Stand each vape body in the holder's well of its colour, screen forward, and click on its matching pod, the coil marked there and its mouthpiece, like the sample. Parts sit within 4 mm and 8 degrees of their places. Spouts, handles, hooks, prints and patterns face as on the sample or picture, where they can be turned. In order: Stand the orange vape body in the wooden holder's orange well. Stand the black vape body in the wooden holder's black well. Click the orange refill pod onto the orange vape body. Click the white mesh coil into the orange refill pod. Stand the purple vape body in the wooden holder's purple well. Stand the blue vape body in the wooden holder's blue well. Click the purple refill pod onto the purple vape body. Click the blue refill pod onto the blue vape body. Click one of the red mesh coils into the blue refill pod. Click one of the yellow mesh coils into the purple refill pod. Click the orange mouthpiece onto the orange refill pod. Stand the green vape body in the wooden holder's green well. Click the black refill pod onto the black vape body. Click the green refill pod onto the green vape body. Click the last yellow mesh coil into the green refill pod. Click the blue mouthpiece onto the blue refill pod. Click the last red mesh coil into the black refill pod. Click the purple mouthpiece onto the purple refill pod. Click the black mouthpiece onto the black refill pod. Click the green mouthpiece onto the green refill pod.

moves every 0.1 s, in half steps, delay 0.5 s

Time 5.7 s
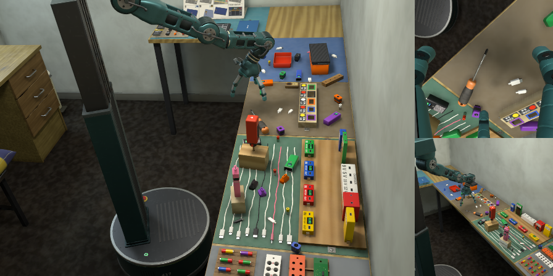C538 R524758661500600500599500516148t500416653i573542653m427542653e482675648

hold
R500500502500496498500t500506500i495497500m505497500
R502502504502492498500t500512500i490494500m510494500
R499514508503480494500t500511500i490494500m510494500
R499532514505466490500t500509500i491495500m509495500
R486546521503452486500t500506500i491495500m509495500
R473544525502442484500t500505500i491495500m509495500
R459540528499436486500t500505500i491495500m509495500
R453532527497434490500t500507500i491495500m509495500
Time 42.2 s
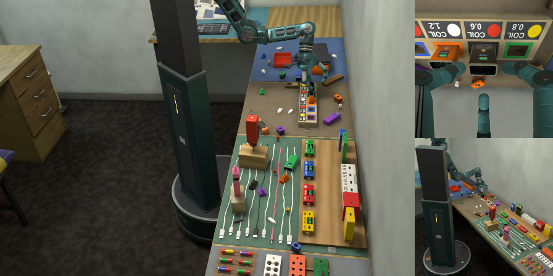C538 R597762679531595492561486578062t500460653i534520652m466520652e522705700

R433492585489436509500
R439492577491442509500
R451494563493452507500
R466496545497468505500
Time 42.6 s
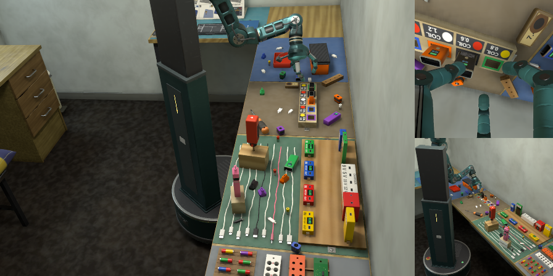C538 R585758694528596495530497595063t500460653i534520652m466520652e507710705

R480498525498480503500
R492500511
hold
R500500500
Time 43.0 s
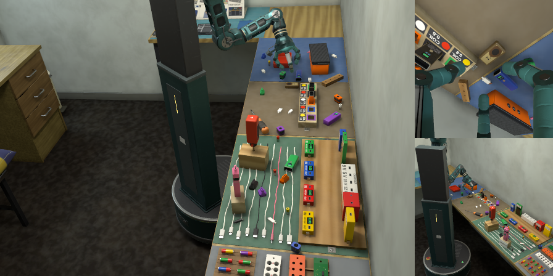C538 R573756709523597498491505599063t500460653i534520652m466520652e497712705

hold
B500500499
B502500493
B505500482
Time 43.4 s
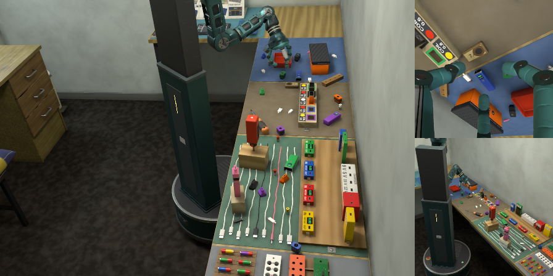C538 R567755716521598498474507596063t500460653i534520652m466520652e493712704

B508500468
R503502499 B512499455
B515499445
B518499435
R501500498 B520498426
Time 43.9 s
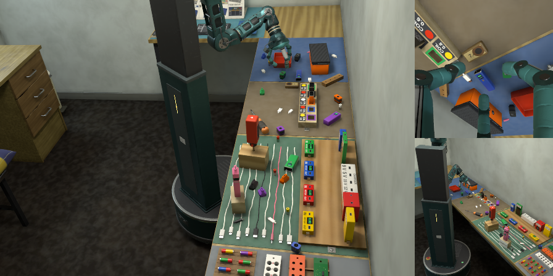C538 R568755716521598499474507596063t500460653i534520652m466520652e493712704

B522498418
B524498413
B525497409
B526497406
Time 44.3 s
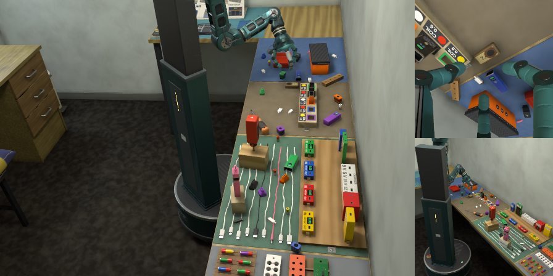C538 R573755709521598497484507598063t500460653i534520652m466520652e498712705

B525497408
B525497411
B524497414
B523497421
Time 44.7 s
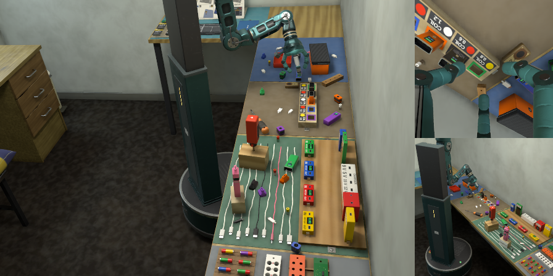C538 R583755693520598493504507600063t500460653i534520652m466520652e508712704

B521497429
B518498438
B515498449
B512498460
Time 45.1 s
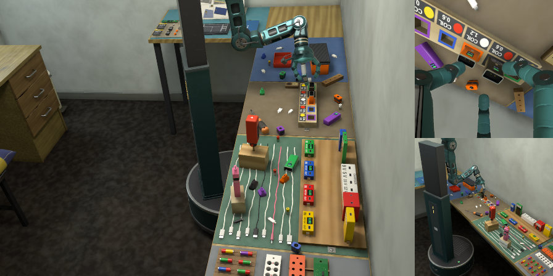C538 R589755668517598487531507595063t500460653i534520652m466520652e521712699

R498498502 B509498472
B505498484
R500500502
R500500502
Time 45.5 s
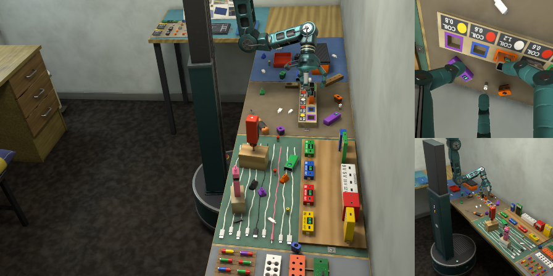C538 R590756652515598485547507588063t500460653i534520652m466520652e527712695

hold
hold
hold
R509502504500494502500 B500500500
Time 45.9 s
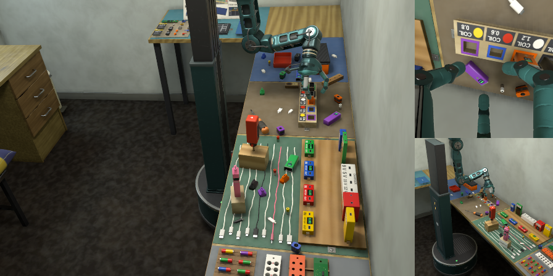C538 R589755644513598483555507583063t500460653i534520652m466520652e531712692

R521504511501484504500
R542508523499470506500
R559512533499456506500
R576518543500442508500
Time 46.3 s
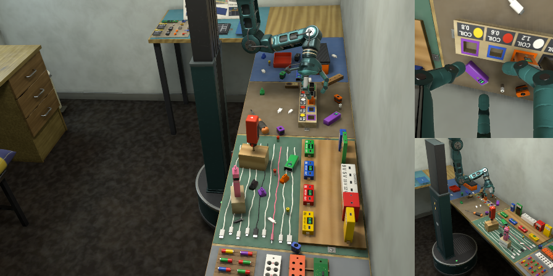C538 R589755644513598483555507583063t500460653i534520652m466520652e531712692

R584526550500434510500
R589532553500430508500
R587538553501430506500
R575538548501436504500
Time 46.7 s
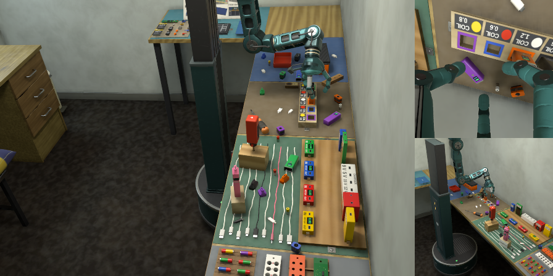C538 R594756646512598485545508589063t500460653i534520652m466520652e533712692

R563534540500446502500
R543528527500464502500
R524520515502480500500
R510512506
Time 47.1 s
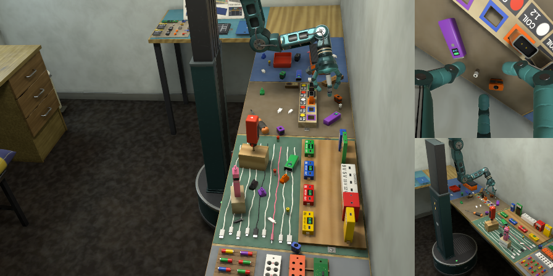C538 R611761656511599490501510599063t500460653i534520652m466520652e540711692

R502504501
hold
R500498500500498500500
hold
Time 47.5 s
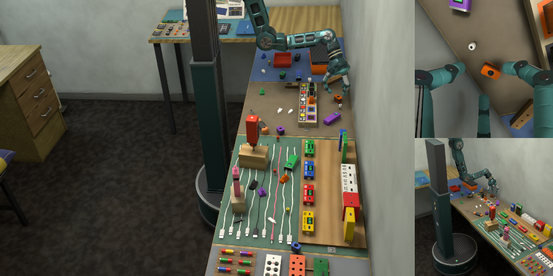C538 R624769665511599494463509593063t500460653i534520652m466520652e546710692

R500500500500500500500
hold
hold
R498514500500496500500t500503500i498499500m502499500
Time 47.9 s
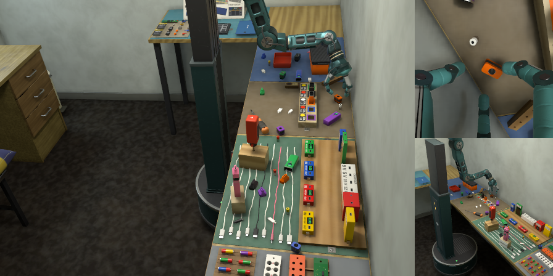C538 R625770666511599496460509591063t500460653i534520652m466520652e546710692

R498530500500494500500t500509500i493496500m507496500
R496540501500494500500t500512500i490494500m510494500
R499538502t500513500i490494500m510494500
R500532500t500513500i490494500m510494500
R502526500t500513500i490494500m510494500
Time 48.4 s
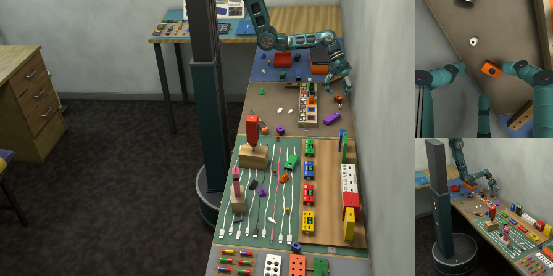C538 R625770666511599496460509591063t500460653i534520652m466520652e546710692

R500518500t500506500i490494500m510494500
Rt500505500i495497500m504497500
R500502500t500502499i499499499m501499499
Rt500507496i492495495m508495495
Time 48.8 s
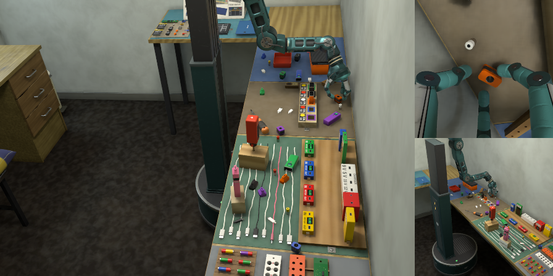C538 R625777666511599496456508590041t500472653i526515652m474515652e546710692

Rt500512494i485491491m515491491
R500502500t500514493i481489489m519489489
R500498500
R500488500
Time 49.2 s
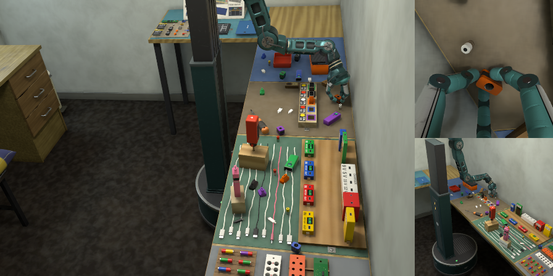C538 R625781666512599496456509590021t500483653i517510653m483510653e547710692

R496476501500502500500
R485462497500508500500m518490490
R472452494500516500500
R455446492500526500500
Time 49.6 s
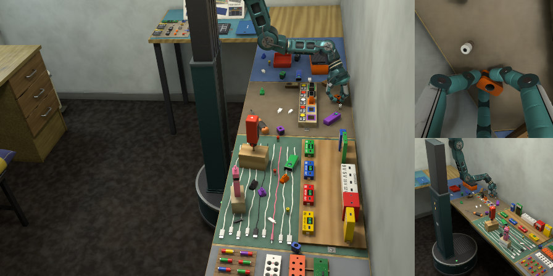C538 R625781666511599496456509590017t500486651i516509652m484509651e547710692

R440446490500536500500
R433448487500540502500
R433448485500540502500
R433452485500540502500
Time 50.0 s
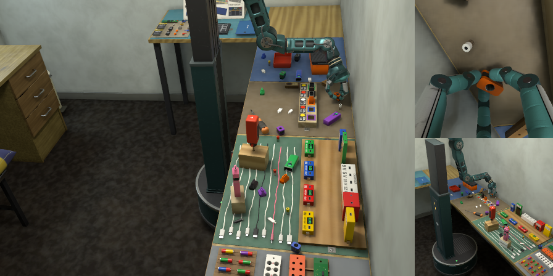C538 R624777666511599496458509591017t500487651i516509652m484509651e545710692

R431456488500540502500
R434466489500538500500i481491490m518491490
R442476491500532500500i481491490m519491490
R457490494499522502500i481491490m519491490
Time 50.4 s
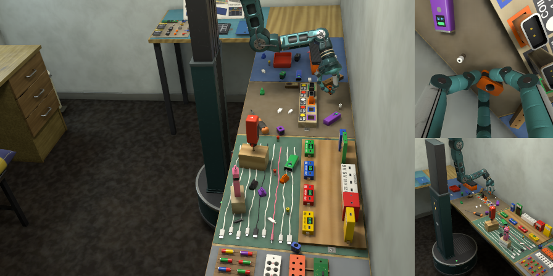C538 R612765664510599493480509598017t500487651i515509652m484509651e537712693

R474500496499512502500i481491490m519491490
R487504499499506502500i481491489m519491490
Ri481491489m519491490
R502500500i481491489m519491490
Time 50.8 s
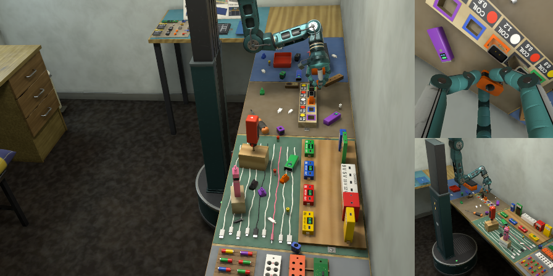C538 R598756661509599491508508599017t500487651i515509652m484509651e530712693

Ri481491489m519492490
Ri481491489m519492490
Ri481491490m519492490
R500504500502500500500i481492490m519492490
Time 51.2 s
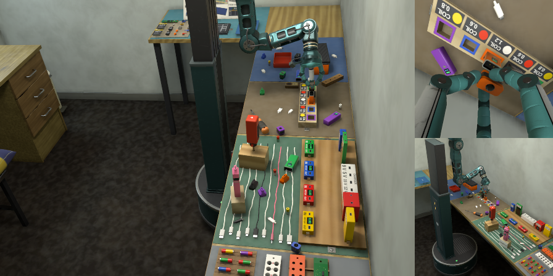C538 R591755660507599489520509598017t500487651i515509652m484509651e527713694

R500514500507500502500i481492489m519492490
R498524500i481492489m519492490
R500530498i481492489m519492490
R500530500502500501500i481492490m519492490
R500526500i481492490m519492490
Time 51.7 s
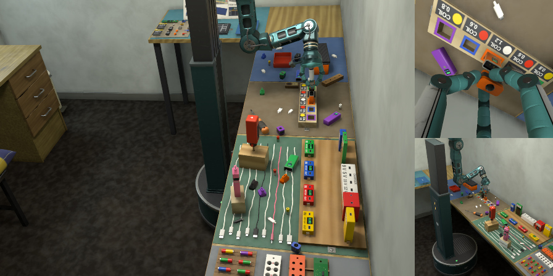C538 R592755660506599489520509598017t500487651i515509652m484509651e528713694

R500520500i481492490m519492490
R498522500i480492490m519492490
R498518500i480492490m519492490
Ri480492489m519493490
